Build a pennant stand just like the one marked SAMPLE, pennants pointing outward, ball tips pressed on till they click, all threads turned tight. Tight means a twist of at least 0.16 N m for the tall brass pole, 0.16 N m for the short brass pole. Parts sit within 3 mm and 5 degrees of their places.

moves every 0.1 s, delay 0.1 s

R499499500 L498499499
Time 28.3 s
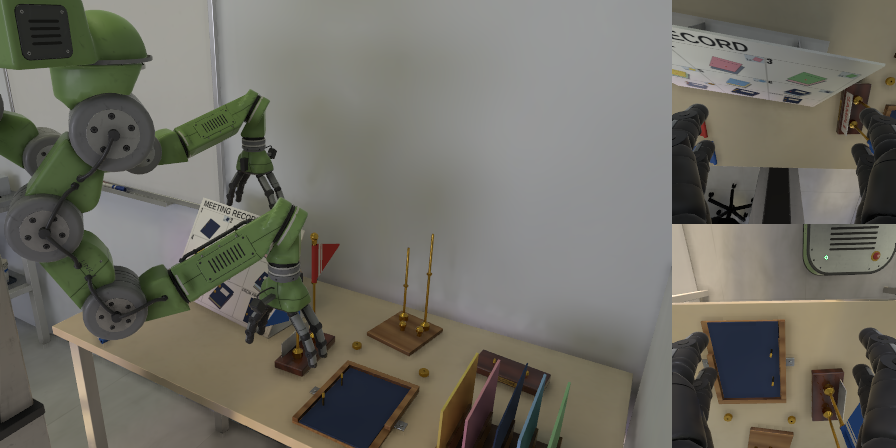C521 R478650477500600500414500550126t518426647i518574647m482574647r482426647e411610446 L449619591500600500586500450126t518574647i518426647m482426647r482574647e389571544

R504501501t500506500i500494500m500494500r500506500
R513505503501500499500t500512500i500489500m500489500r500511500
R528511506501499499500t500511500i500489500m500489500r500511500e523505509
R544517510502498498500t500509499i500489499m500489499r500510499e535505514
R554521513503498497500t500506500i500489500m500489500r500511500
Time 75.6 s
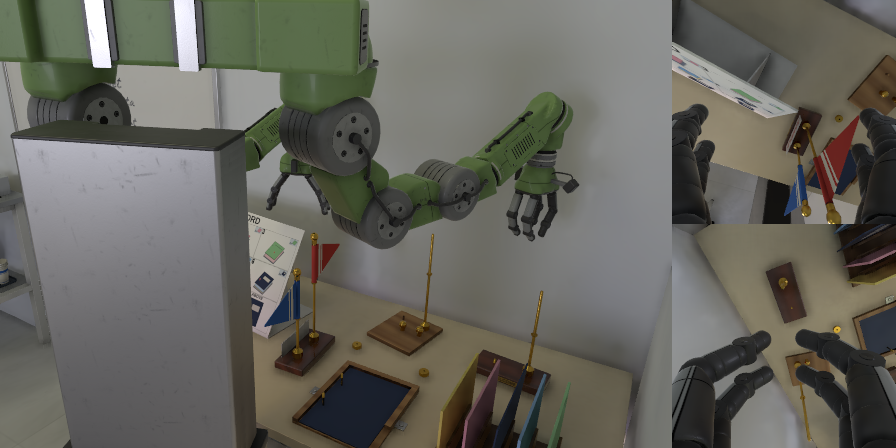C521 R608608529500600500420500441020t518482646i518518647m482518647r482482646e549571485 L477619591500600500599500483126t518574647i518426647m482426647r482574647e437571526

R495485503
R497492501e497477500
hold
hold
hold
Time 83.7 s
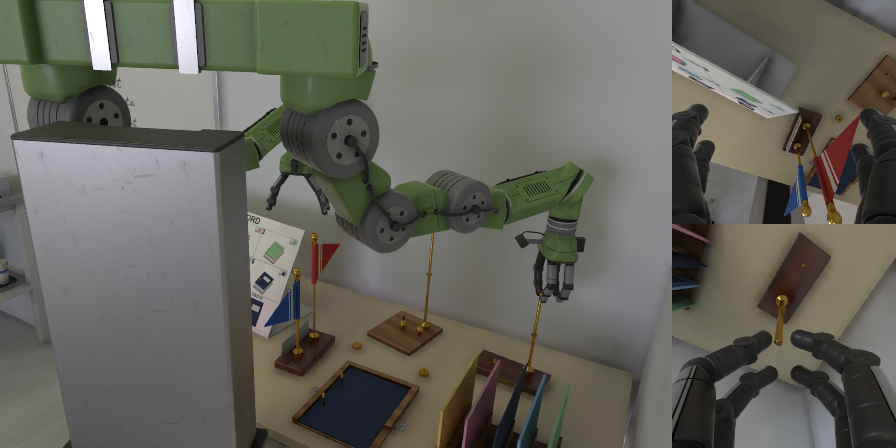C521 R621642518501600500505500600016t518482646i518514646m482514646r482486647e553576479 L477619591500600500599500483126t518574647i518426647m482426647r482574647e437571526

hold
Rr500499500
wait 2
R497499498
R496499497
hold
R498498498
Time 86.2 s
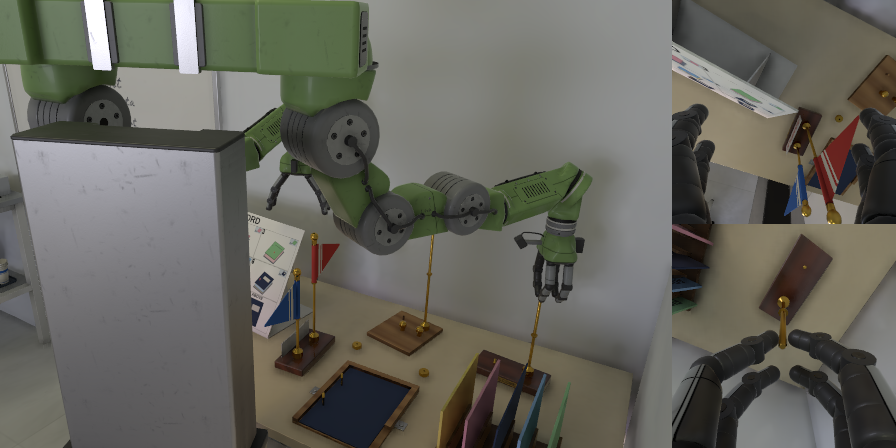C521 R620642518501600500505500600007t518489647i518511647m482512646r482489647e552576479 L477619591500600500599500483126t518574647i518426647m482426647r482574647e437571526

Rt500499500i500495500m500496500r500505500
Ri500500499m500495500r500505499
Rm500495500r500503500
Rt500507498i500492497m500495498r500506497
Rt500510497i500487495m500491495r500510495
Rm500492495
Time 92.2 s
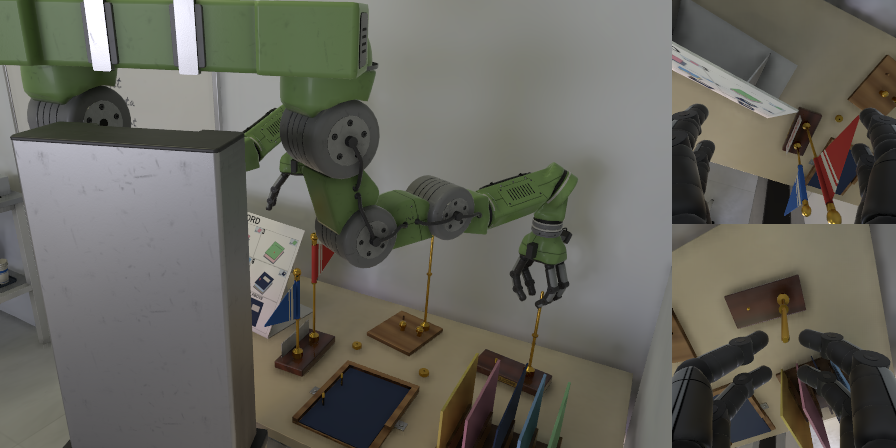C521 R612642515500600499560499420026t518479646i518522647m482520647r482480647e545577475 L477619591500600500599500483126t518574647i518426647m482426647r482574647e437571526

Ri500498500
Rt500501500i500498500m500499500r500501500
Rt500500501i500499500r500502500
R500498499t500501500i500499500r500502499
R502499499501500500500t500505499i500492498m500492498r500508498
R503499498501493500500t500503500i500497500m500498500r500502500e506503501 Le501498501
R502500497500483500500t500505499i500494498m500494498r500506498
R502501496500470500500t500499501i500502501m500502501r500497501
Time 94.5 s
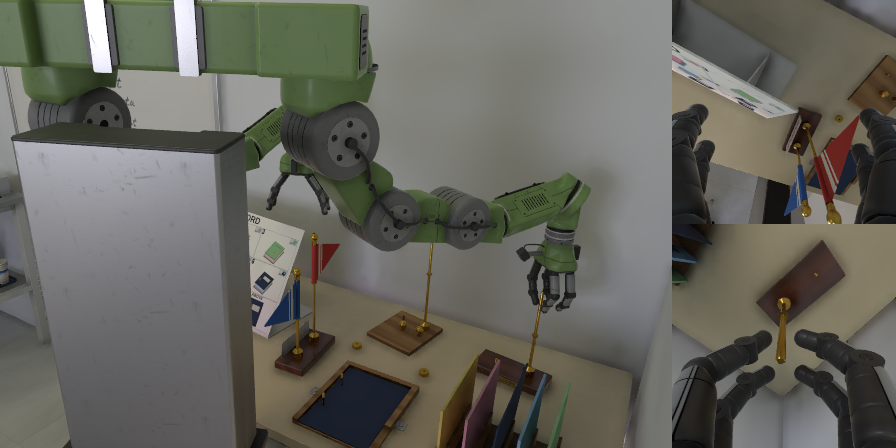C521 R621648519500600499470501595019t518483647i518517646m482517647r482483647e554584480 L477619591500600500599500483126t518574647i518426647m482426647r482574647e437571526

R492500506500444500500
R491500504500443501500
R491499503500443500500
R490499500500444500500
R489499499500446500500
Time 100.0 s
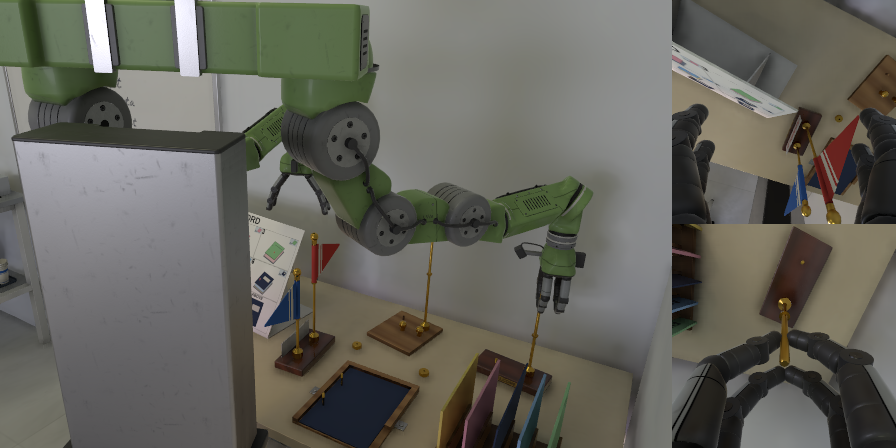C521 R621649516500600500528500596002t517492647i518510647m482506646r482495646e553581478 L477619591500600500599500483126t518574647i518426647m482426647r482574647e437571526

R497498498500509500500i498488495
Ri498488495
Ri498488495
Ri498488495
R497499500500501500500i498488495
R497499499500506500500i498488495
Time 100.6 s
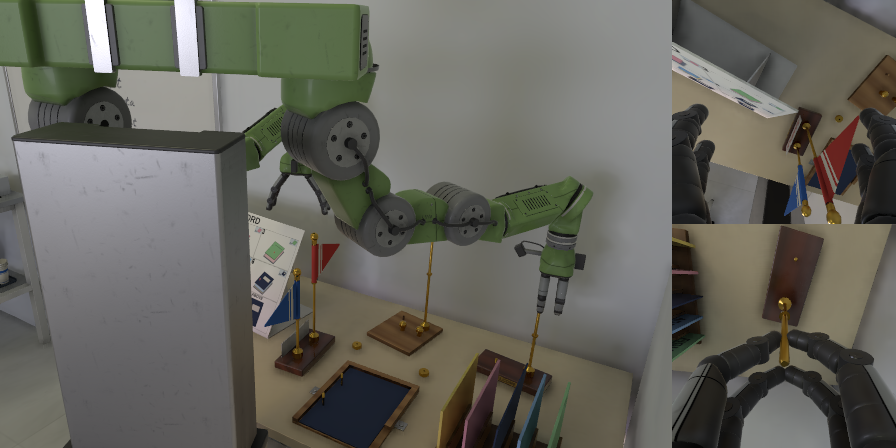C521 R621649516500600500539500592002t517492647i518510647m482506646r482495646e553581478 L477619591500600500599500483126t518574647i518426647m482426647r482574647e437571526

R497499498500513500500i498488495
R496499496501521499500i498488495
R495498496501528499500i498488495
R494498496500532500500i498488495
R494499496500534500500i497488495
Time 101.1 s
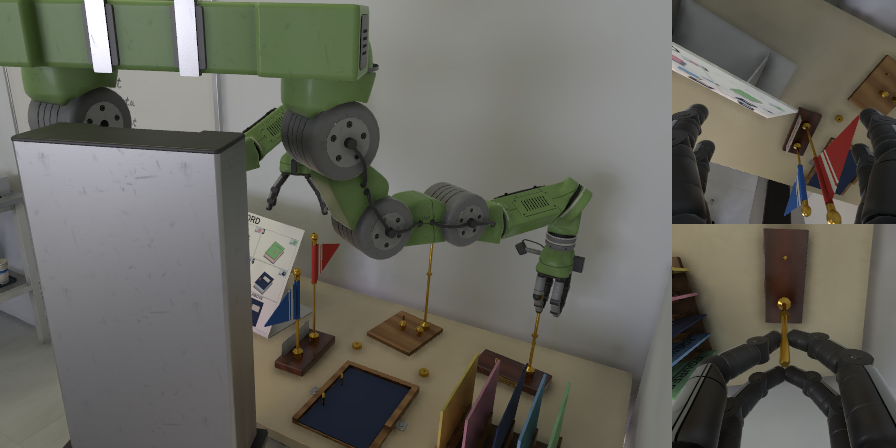C521 R620649515500600500563499577002t517492647i518510647m482506646r482495646e552581477 L477619591500600500599500483126t518574647i518426647m482426647r482574647e437571526

R494499496500534500500i497488495
R493498496500535500500i497488495
R493498497500535500500i497488495
R493499498500535500500i497488495e496506499 Le501498501
R493499499501534499500i497488495e496508499
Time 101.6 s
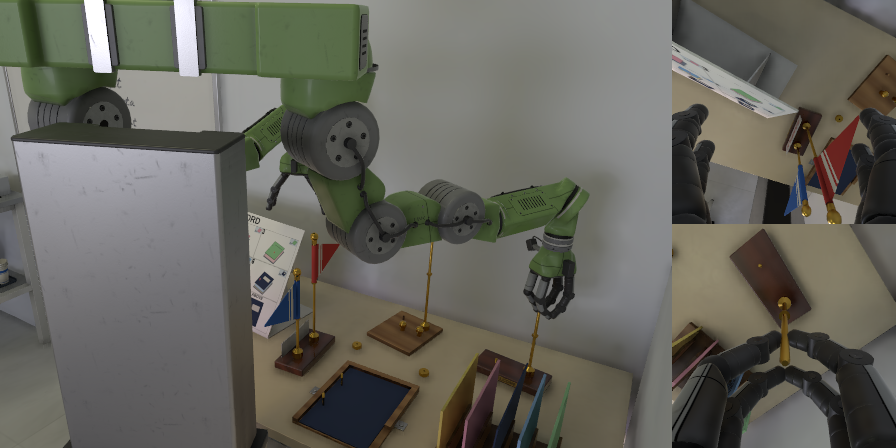C521 R617649513500600500596500526002t518492647i518510647m482506646r482495646e549579476 L477619591500600500599500483126t518574647i518426647m482426647r482574647e437571526

R493499500500534499500i497488495e496503500
R493498500500535500500i497488495
R493499501500535500500i497488495
R494499502501535500500i497488495e498502501
R494498502501535500500t501508497i497488495e498503501
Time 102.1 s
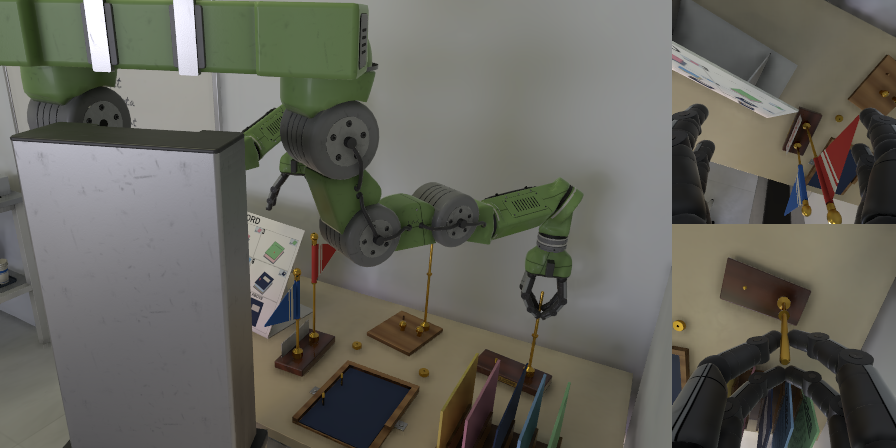C521 R615649513500600500594500465002t518492647i518510647m482506646r482495646e547580475 L477619591500600500599500483126t518574647i518426647m482426647r482574647e437570526

R494499502500534500500i497488495e499501502
R495498504500534500500i496488495e499498503
R496499504500535500500i496489495e500501503
R497499504500535499500i496489495e500500503
R498499504500533499500i496491496e501498504
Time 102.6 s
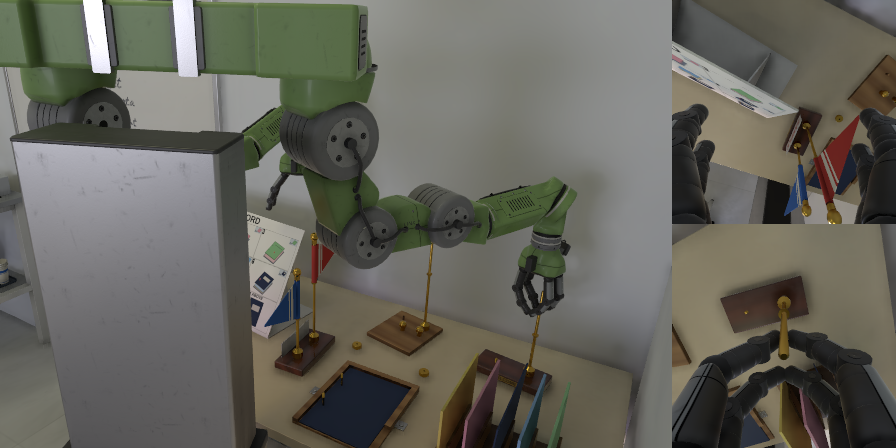C521 R612649515500600500556500417000t518493647i518508646m482506646r482495646e545581475 L477619591500600500599500483126t518574647i518426647m482426647r482574647e437570526

R499498504500531500500i496492496e502496504
R499499502500526500500i496493497e503497504
R500499501500519500500i496493497
R500499499500510500500i496493497
Ri496493497
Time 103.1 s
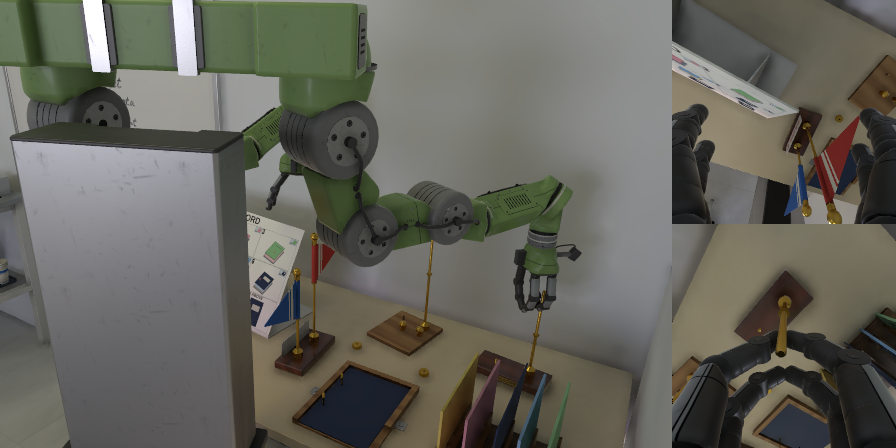C521 R611649518500600500510500401000t518494647i518506645m482506646r482495646e545580477 L477619591500600500599500483126t518574647i518426647m482426647r482574647e437570526

Ri496493497
Ri496493497
R499499499500500500500i496493497
Ri496493497
Rt501507496i496493497r500509496
Rt501506497i496493497
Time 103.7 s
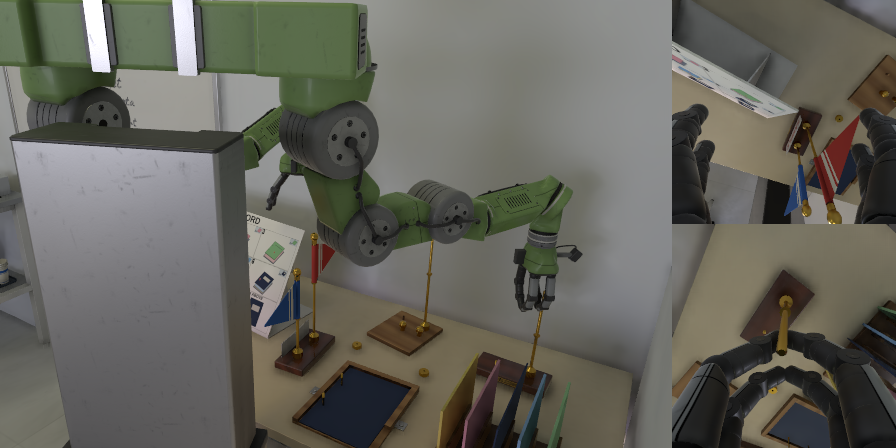C521 R611649518500600500506500400000t518495646i518506645m482506646r482495646e546580477 L477619591500600500599500483126t518574647i518426647m482426647r482574647e437570526

Rt501505498i497494498m500493497r500507497
Rt500502499i499498499m500497499r500503499
Rt500499500i500501500m500501500r500499500
Rt500497500i500503500m500502500r500498500
Rt500497500i500503500m500502500r500498500
Rt500497500i500504500m500502500r500498500
Rt500495500i500505500m500504500r500496500
Rt500490500i500511500m500510500r500490500
Ri500512500m500508500
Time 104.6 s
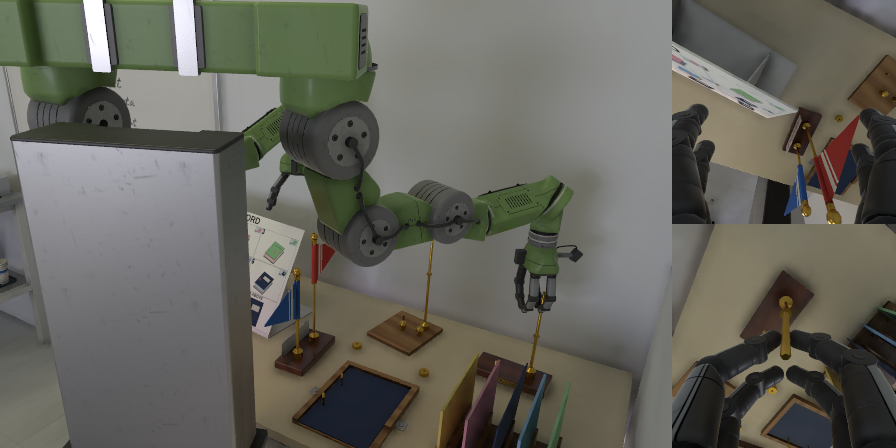C521 R611649517500600500506500400006t518490646i518512646m482510646r482491646e546580477 L477619591500600500599500483126t518574647i518426647m482426647r482574647e437570526

Ri500510501
Ri500502501m500502501
Ri500496501
hold
hold
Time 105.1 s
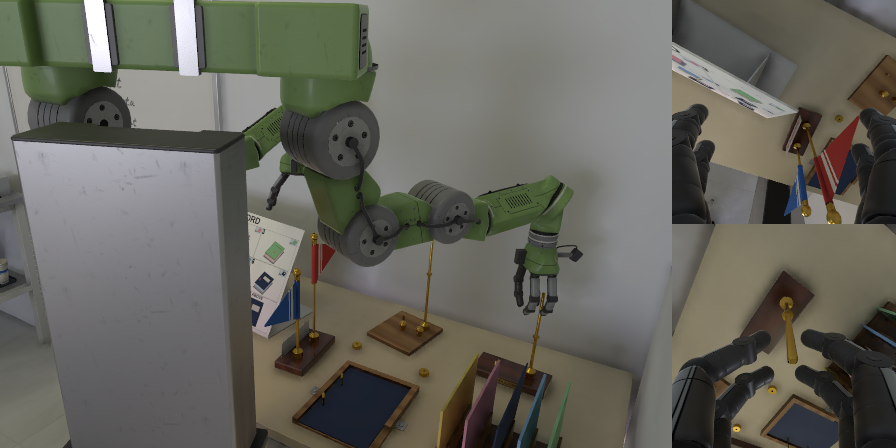C521 R612649518500600500507500400024t518482646i518522647m482518647r482482646e546580477 L477619591500600500599500483126t518574647i518426647m482426647r482574647e437570526

hold
R500499496t500501500i500498499m500498499
R501499492500498499500t500504499i500493498m500492498r500506499
R501499492500489499500t500501500i500499500m500499500r500501501
R500499494500478500500
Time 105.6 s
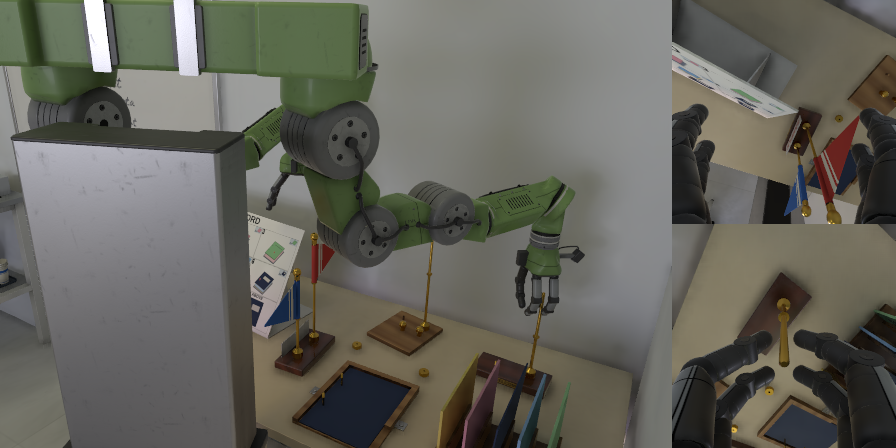C521 R612649516501600500509500400015t518484646i518515646m482514646r482484646e545580476 L477619591500600500599500483126t518574647i518426647m482426647r482574647e437570526

R501498494499465500500r500498501
R502498492499454500500
R503499492500447500500m500501500
R505499493500443500500
R506499494500442500500e507508500 Le501498501
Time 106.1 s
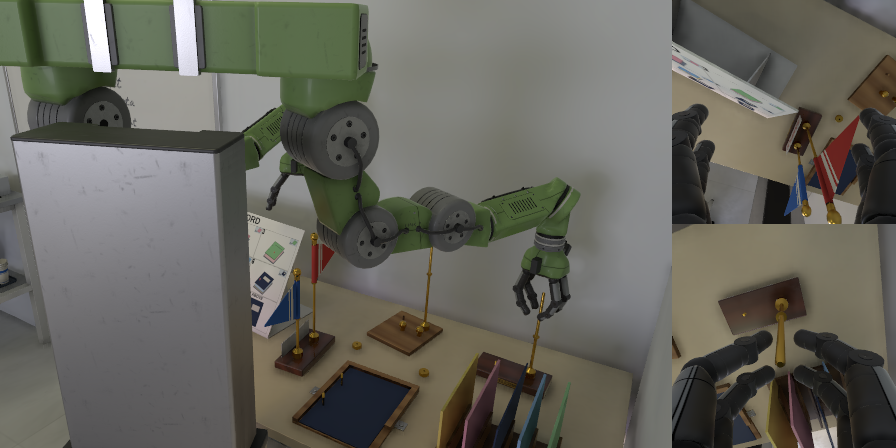C521 R614649513501600500574499433018t518483646i518517647m482516647r482483647e546582475 L477619591500600500599500483126t518574647i518426647m482426647r482574647e437570526

R507499496499442500500
R507499497499442501500
R508498500500442500500
R507499501500442500500
R506499503500441500500
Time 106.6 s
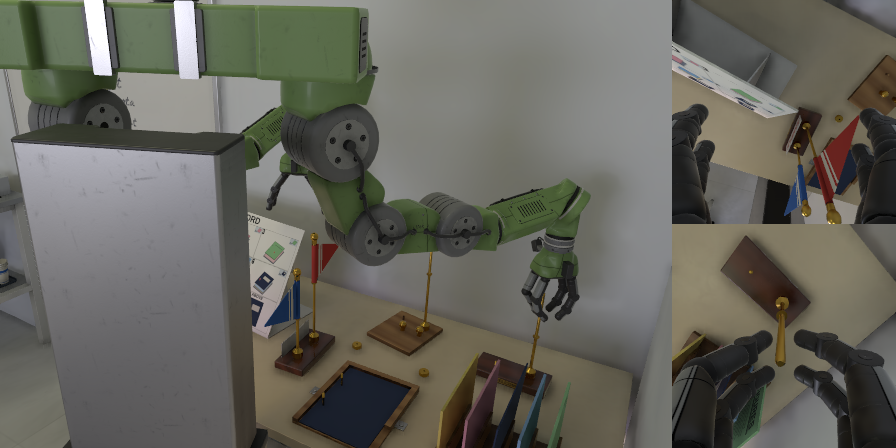C521 R619649512501600500595499530018t518483646i518517647m482517647r482483647e549585475 L477619591500600500599500483126t518574647i518426647m482426647r482574647e437570526

R505498505499442500500
R504498506499442500500
R502498507500442500500
R501499508500441500500
R499499508500441500500
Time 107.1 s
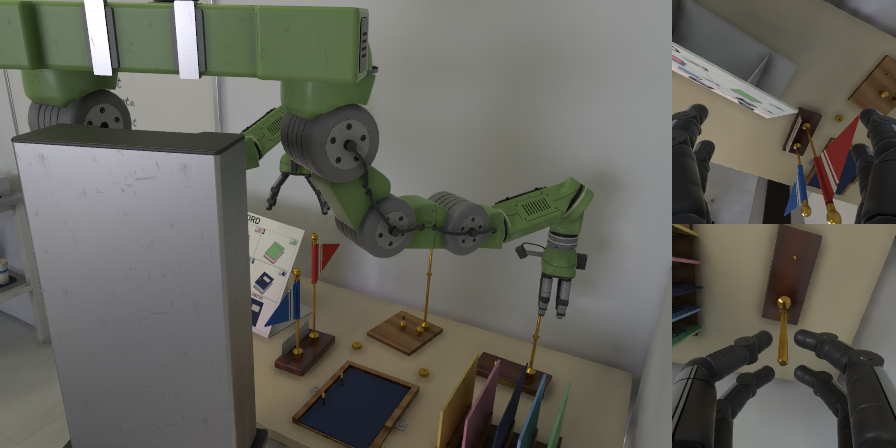C521 R621649515501600500522500598018t518483646i518517647m482517647r482483647e553585478 L477619591500600500599500483126t518574647i518426647m482426647r482574647e437570526

R497498508500442500500
R495499507499442500500
R494499507499442500500
R492499505500442500500
R491498504500442501500
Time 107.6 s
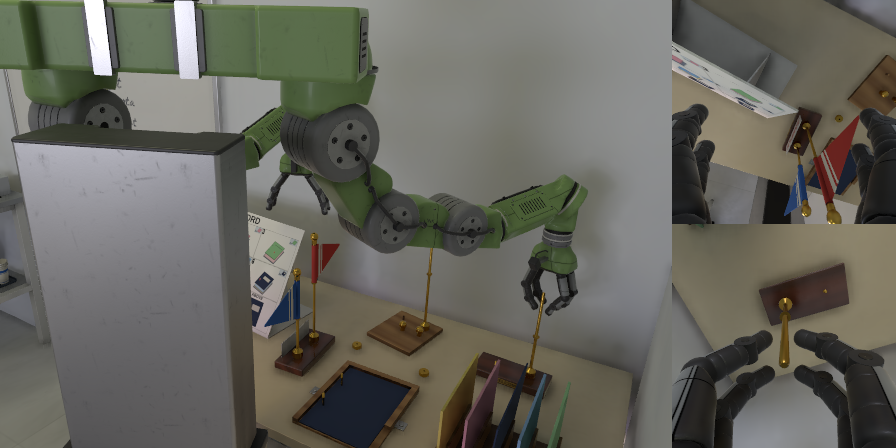C521 R620649520501600500427501568018t518483646i518517647m482517647r482483647e553587480 L477619591500600500599500483126t518574647i518426647m482426647r482574647e437570526

R490499502499442500500
R490498501500442500500
R489500499500444501500
R490499497499448500500
R492499497499458500500
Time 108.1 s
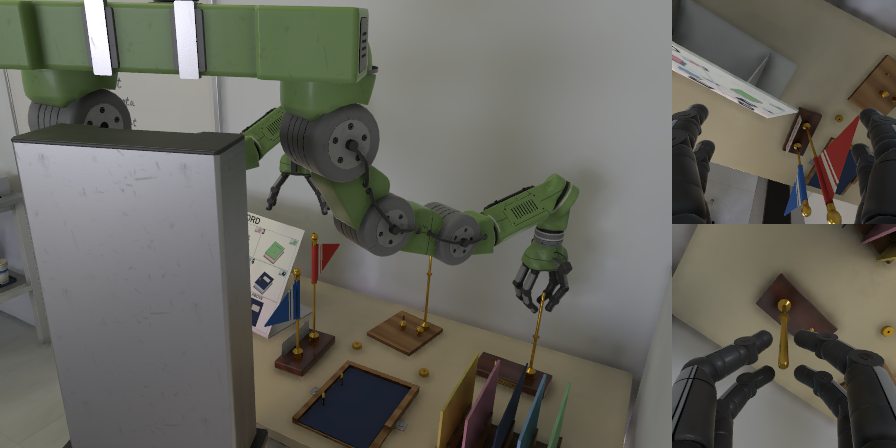C521 R616649521500600500404500473018t518483646i518517647m482517647r482483647e550591480 L477619591500600500599500483126t518574647i518426647m482426647r482574647e437570526

R495499497500470500500
R497499498500484500500
R498499498500494500500
hold
hold
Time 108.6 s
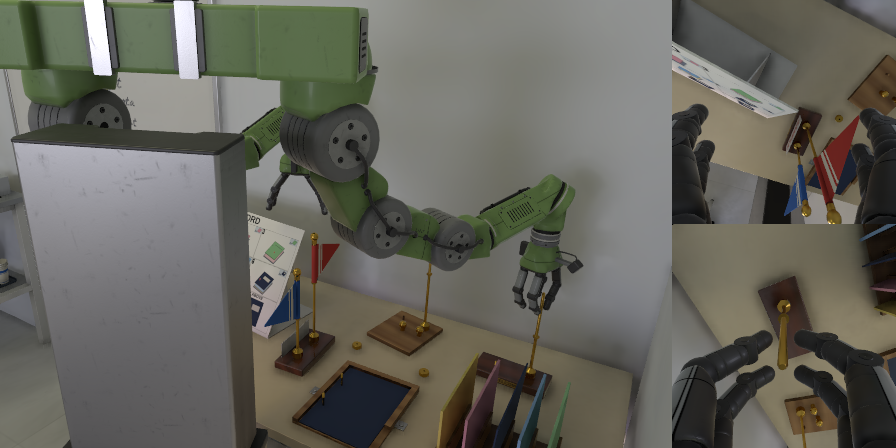C521 R614649520501600500420500439018t518483646i518517647m482517647r482483647e548594479 L477619591500600500599500483126t518574647i518426647m482426647r482574647e437570526

R498498500t500502500i500497500m500497500r500503500
Rt500505500i500495500m500495500r500506500
Rm500495500
Rt500505500i500495500m500495500r500506500
Rt500505500i500495500m500495500r500506500
Rt500505500i500495500m500495500r500506500
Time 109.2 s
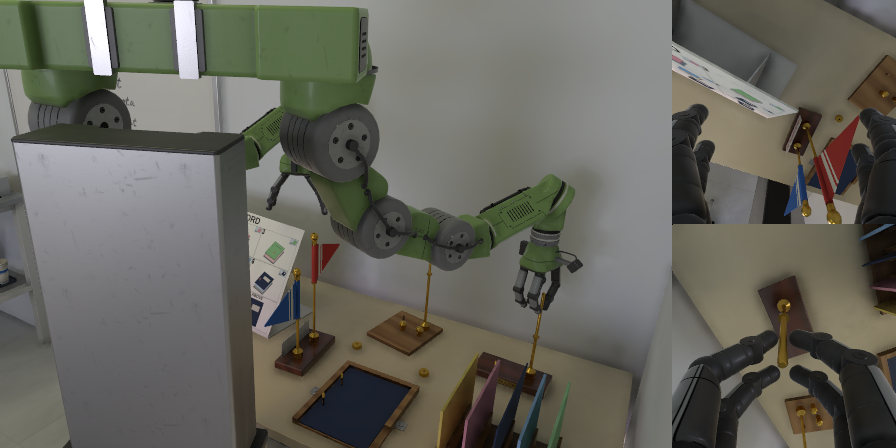C521 R614649520501600500420500440008t518488646i518512647m482512647r482489647e548594479 L477619591500600500599500483126t518574647i518426647m482426647r482574647e437570526

Rt500499500i500498500m500495500r500506500
Rt500502499i500497499m500498499r500502499
Rt500505498i500492497m500494497r500506497
Rt500510496i500488494m500489494r500511494
Ri500488494r500511494
Ri500488494
R498498499500501500500i500488495
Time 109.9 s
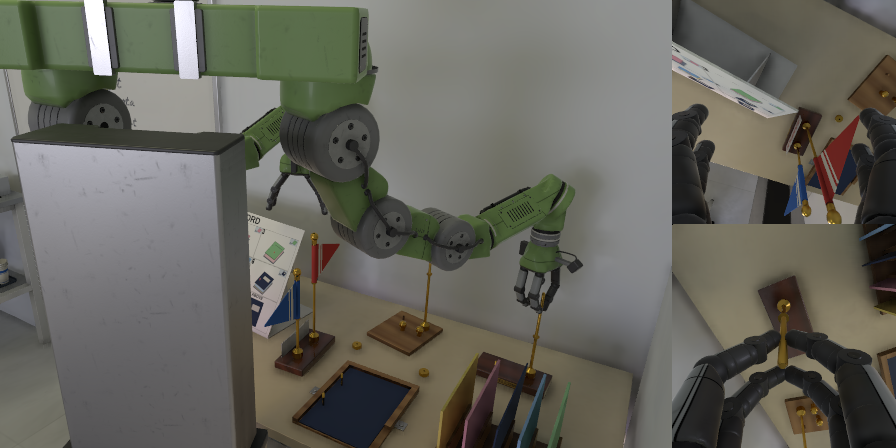C521 R614649520501600500420500440002t519491647i518509646m482507646r482495646e548594479 L477619591500600500599500483126t518574647i518426647m482426647r482574647e437570526

R499498500500506500500
R500498501500513500500
R501498501500523500500
R502498501500529500500
R503498501500533500500
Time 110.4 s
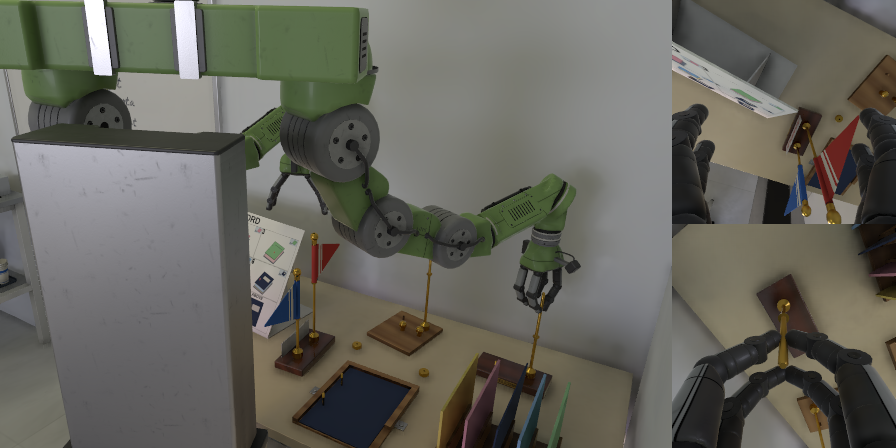C521 R615649520500600499411500455002t518491646i518509647m482506646r482495646e549592479 L477619591500600500599500483126t518574647i518426647m482426647r482574647e437570526

R504498501500535499500
R504498500500536499500
R504498499500537499500
R504498498500537500500
R504498498501536500500
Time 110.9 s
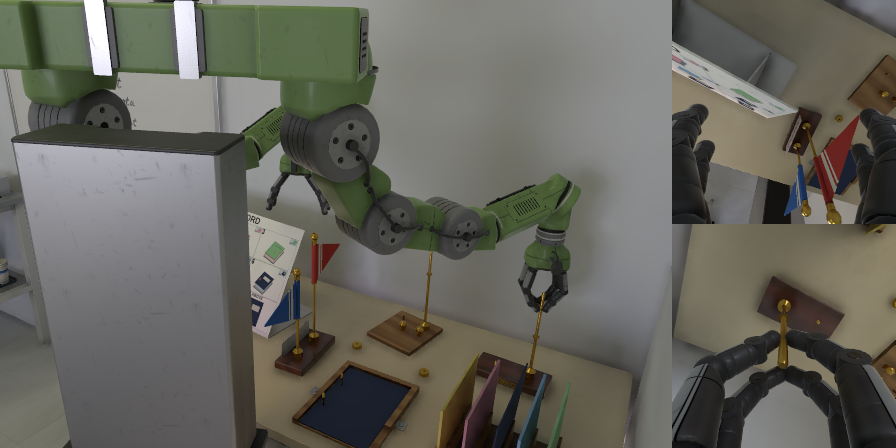C521 R617649521500600499401500516002t518491646i518509647m482506646r482495646e551588481 L477619591500600500599500483126t518574647i518426647m482426647r482574647e437570526

R504498497501536499500
R503498496500536499500
R502498495500536500500
R502498495500536500500
R502498494500537500500
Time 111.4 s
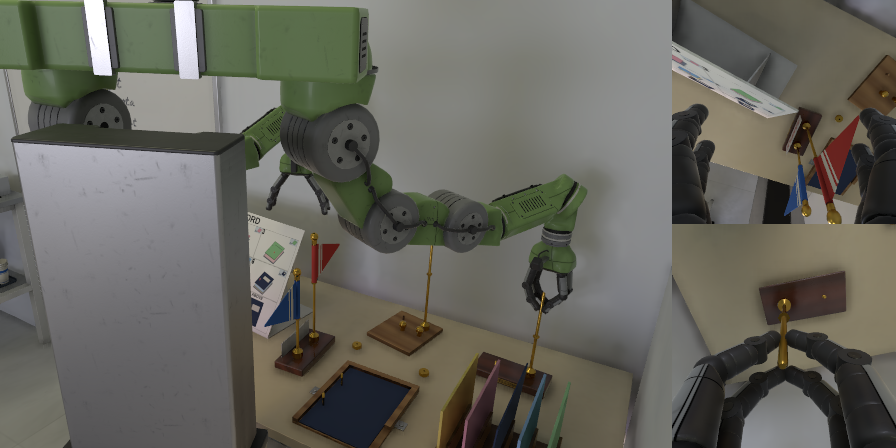C521 R620649520500600499431500573002t518491647i518509647m482506646r482495646e553585480 L477619591500600500599500483126t518574647i518426647m482426647r482574647e437570526

R501498494500537500500
R500498493500536500500
R500498493500536499500
R499499493500536499500
R498498493500536500500
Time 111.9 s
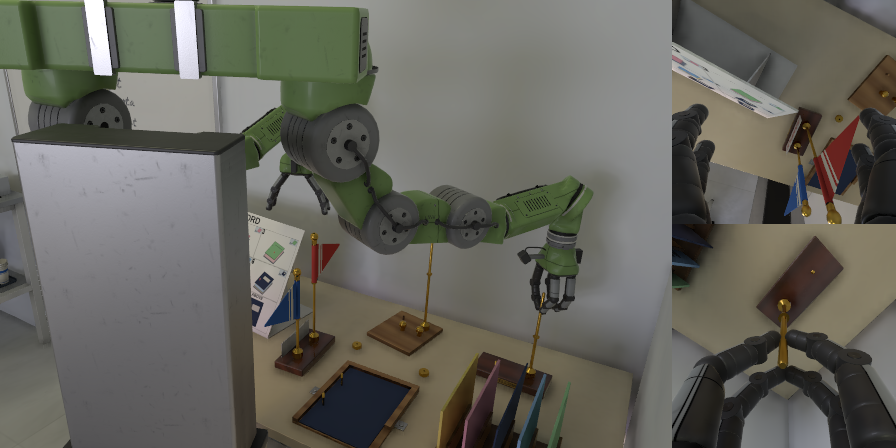C521 R621649517499600500490500599002t518491646i518509647m482506646r482495646e554583479 L477619591500600500599500483126t518574647i518426647m482426647r482574647e437570526

R498498494500535500500
R497498494500533500500
R497498495500526500500
R497498496500519500500
R498498498500510500500
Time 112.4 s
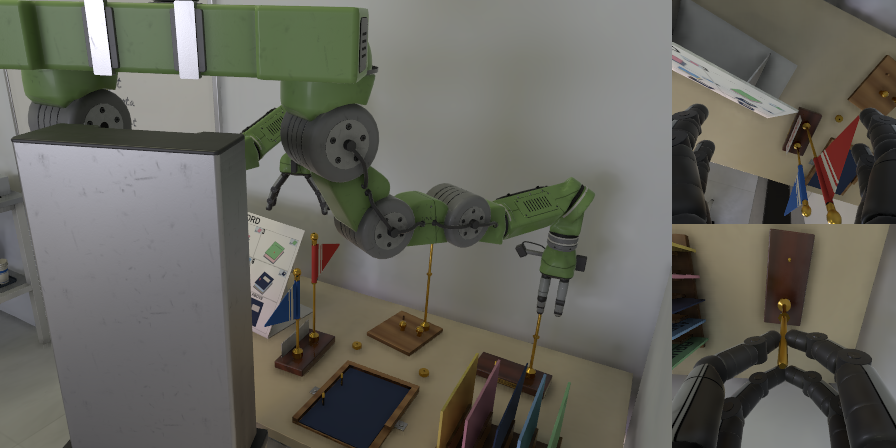C521 R621649515499600500546500589002t518491647i518509647m482506646r482495646e553581477 L477619591500600500599500483126t518574647i518426647m482426647r482574647e437570526

R498498498500504500500
hold
hold
R499498499t500507497i499491496m500492497r500508496
R499498499500498499500t500502499i500497499m500497499r500503499
R499498500500489499500t500499500i500501500m500501500r500499500
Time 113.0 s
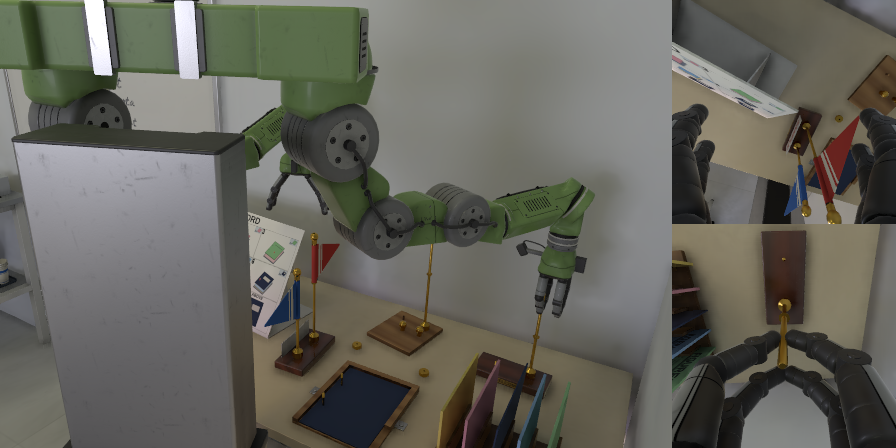C521 R620649514499600500555501584002t518491647i518509647m482507646r482495646e553581477 L477619591500600500599500483126t518574647i518426647m482426647r482574647e437570526

R500498502500478499500t500499500i500501500m500501500r500499500
R501499504500465500500t500498500i500502500m500502500r500498500
R500499506500454500500t500498500i500502500m500502500r500498500
R498499508500447500500t500495500i500505500m500506500r500493500
R496499509500443500500m500506500r500492500
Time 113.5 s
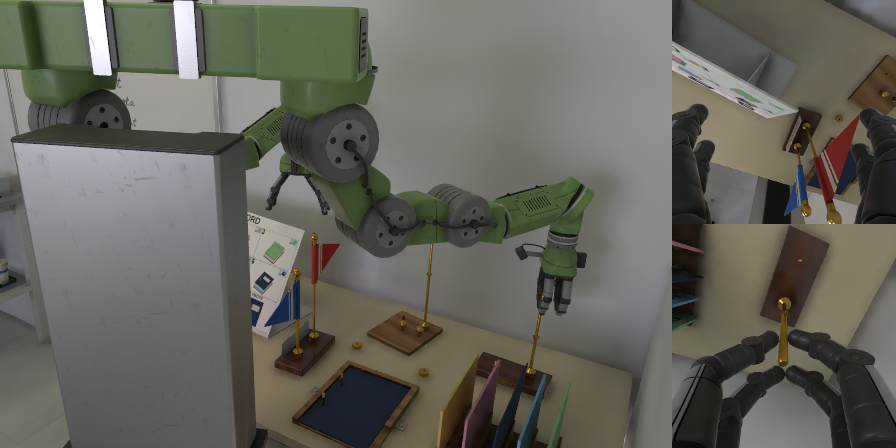C521 R621649516500600500511500599008t518488647i518512647m482509646r482492646e553582478 L477619591500600500599500483126t518574647i518426647m482426647r482574647e437570526

R495499508500442500500m500505500
R494499506500442500500m500503501
R492499505500442500500
R491499504500442500500
R490499502500442500500m500501500
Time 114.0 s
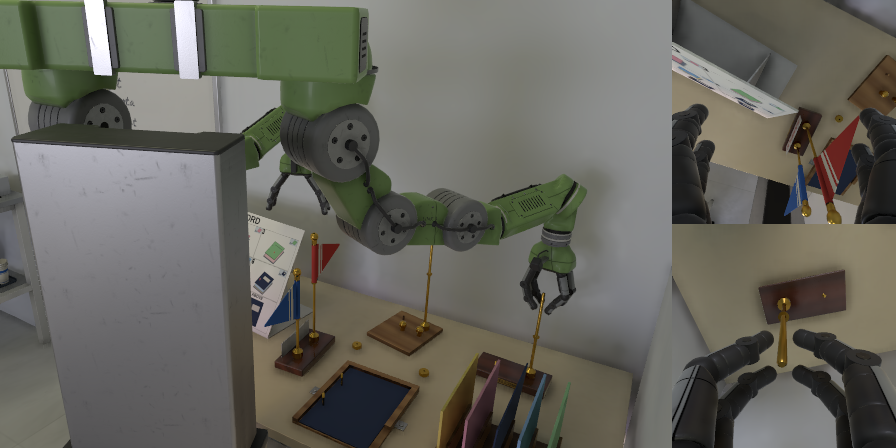C521 R619649520500600500420500560016t518484647i518516647m482515647r482485646e552585480 L477619591500600500599500483126t518574647i518426647m482426647r482574647e437570526

R490498501500442500500
R490498499500444500500
R490499498500448500500
R492499496499458500500
R494499496499469500500
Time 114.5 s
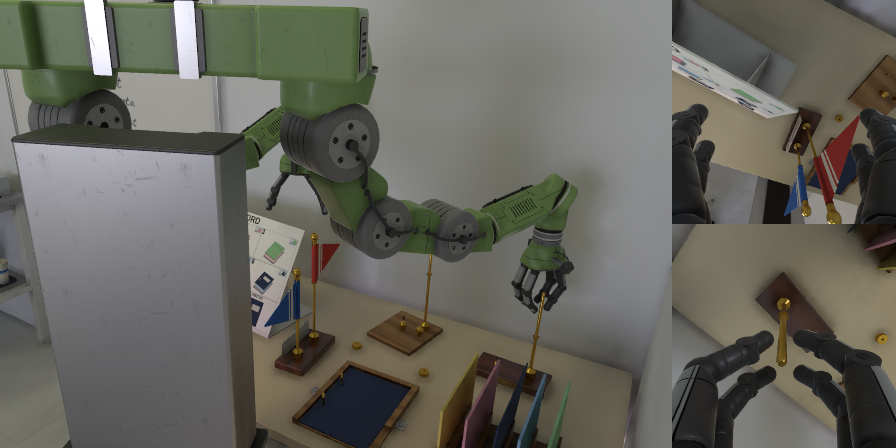C521 R615649521501600501406501465016t518484647i518516647m482516647r482485646e549590479 L477619591500600500599500483126t518574647i518426647m482426647r482574647e437570526

R497499498500483500500e500504500
hold
hold
hold
Rt500503500i500496500m500497500r500502501
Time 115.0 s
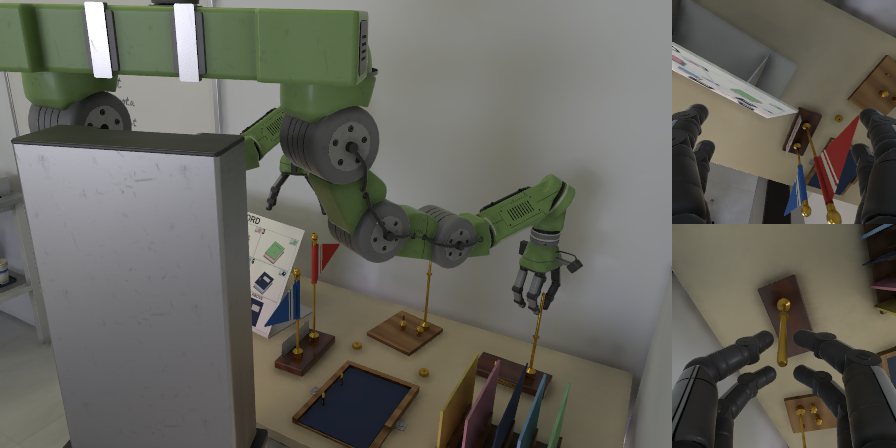C521 R614649520501600500420501440016t518484647i518516647m482516647r482485646e548592479 L477619591500600500599500483126t518574647i518426647m482426647r482574647e437570526

Rt500506500i500494500m500495500r500504501
R499499499i500494499m500495500r500505500
Rt500506500i500493500m500495500r500506500
Rt500506500i500494500m500494500r500506500
Rt500501500i500499500r500506500
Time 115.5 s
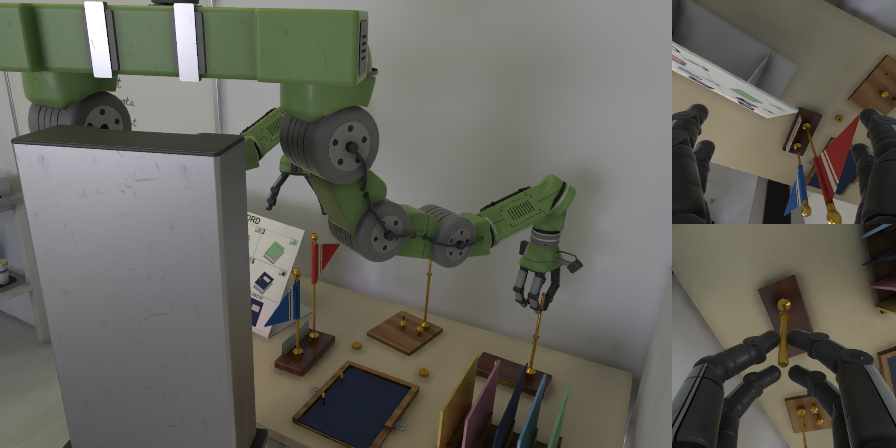C521 R614649520500600500420500440004t518490647i518510648m482511647r482490647e548592479 L477619591500600500599500483126t518574647i518426647m482426647r482574647e437570526

Rm500494500r500505500
Rt500506498i500491497m500496498r500505498
Rt500510496i500486494m500492495r500509495
Rt500511495i500484493m500489494r500511493
Rm500490495
Rr500510495
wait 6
R499499500500507500500
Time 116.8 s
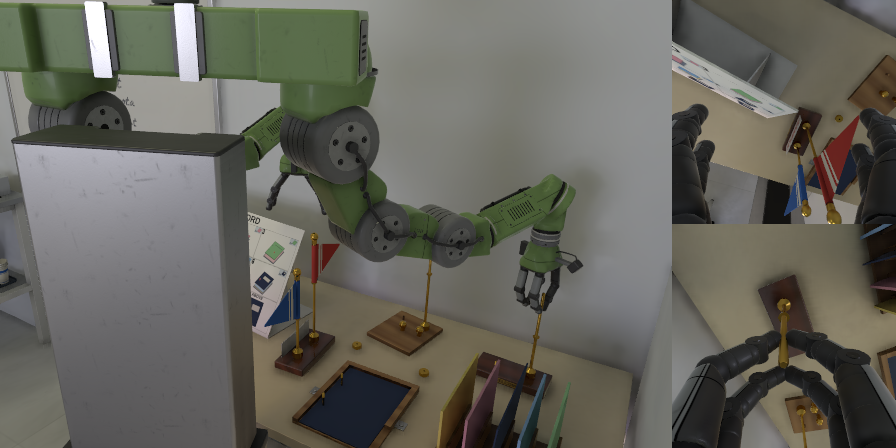C521 R614649520500600500420500440002t518491647i518509647m482506646r482495646e548592479 L477619591500600500599500483126t518574647i518426647m482426647r482574647e437570526

R500499500500515500500
R502498501500524500500
R503499501500531500500
R504499501500536500500
R504498500500538500500
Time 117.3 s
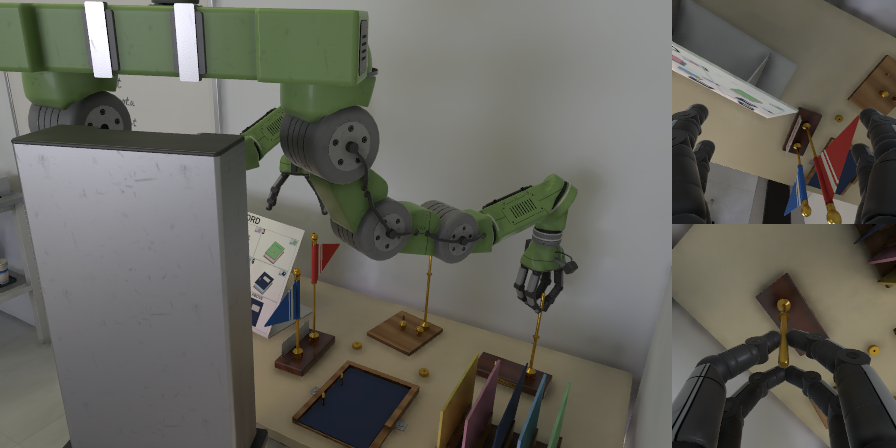C521 R615649521500600500405500467002t518491647i518509647m482506646r482495646e549590480 L477619591500600500599500483126t518574647i518426647m482426647r482574647e437570526

R504498499500539499500
R504498498500539499500
R504498498500539499500
R504499497500539500500
R504499496501538500500
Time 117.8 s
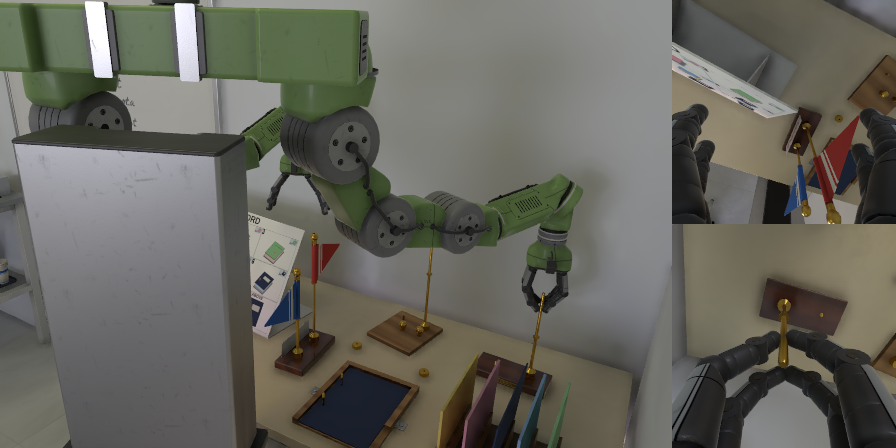C521 R618649521500600499406500535002t517491647i518509647m482506646r482495646e552585481 L477619591500600500599500483126t518574647i518426647m482426647r482574647e437570526

R503498495500538499500
R503498494500539499500
R502498494500539499500
R501498494500539500500
R500498493500539500500
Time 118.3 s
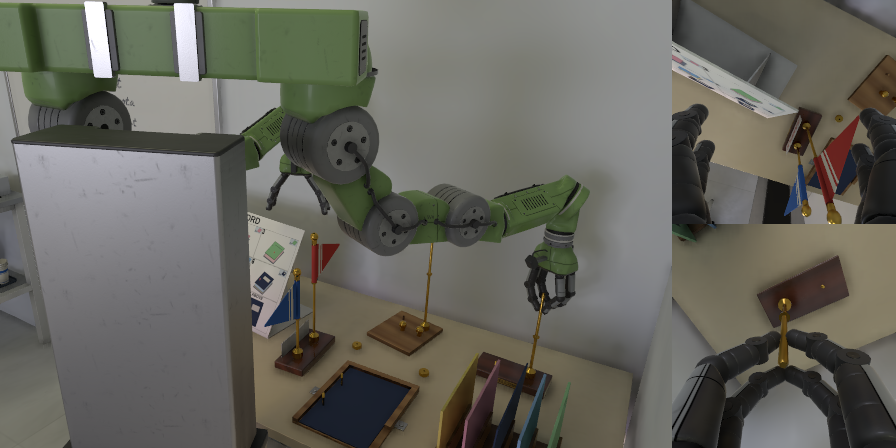C521 R621649519500600499451500587002t517491647i518509647m482506646r482495646e554582480 L477619591500600500599500483126t518574647i518426647m482426647r482574647e437570526

R500498493500539500500
R499498493500538499500
R498498493500537499500
R496499493500535500500
R496499495500528500500t501510496i499486494
